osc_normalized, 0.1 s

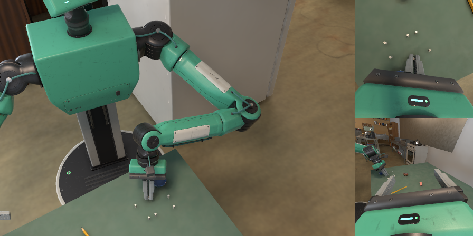R 610 -345 250, 36 93 -7, 90 -33 28, 110. L 514 52 20, 39 -17 -90, -41 -91 0, 5. Camera 1139 -91 1113, -62 24 -75, 37 93 -1

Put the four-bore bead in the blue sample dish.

[0.000, 0.000, 0.000, 0.000, 0.000, 0.000, -1.00, 0.000, -0.001, 0.013, 0.000, 0.000, 0.000, 0.95]
